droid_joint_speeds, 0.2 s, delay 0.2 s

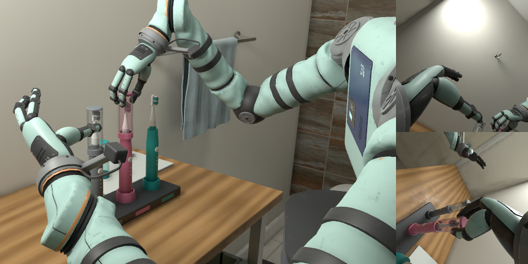R joints 46 36 -4 109 104 -119 10, 506 -190 247, 26 -6 -96, 38 93 4, 23, tips 13 22 104, 18 57 105, 3 58 105. L joints 32 46 -34 104 23 21 97, 508 91 293, 4 -98 17, -89 -11 -44, 81, tips 13 10 103, 18 -89 104, 3 -89 105. Torso joints 291. Camera 212 715 482, 15 -94 -30, -98 -17 5

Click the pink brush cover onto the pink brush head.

[-0.02, -0.02, -0.01, 0.01, -0.04, 0.02, -0.02, 0.90, 0.000, 0.000, 0.000, 0.000, 0.000, 0.000, 0.000, 0.000, 0.000, 0.00, 0.00, 0.00, 0.00, 0.00, 0.00, 0.00, 0.00, 0.000, 0.000, 0.000, 0.000, 0.000, 0.000, 0.000, 0.000, 0.000, 0.000]
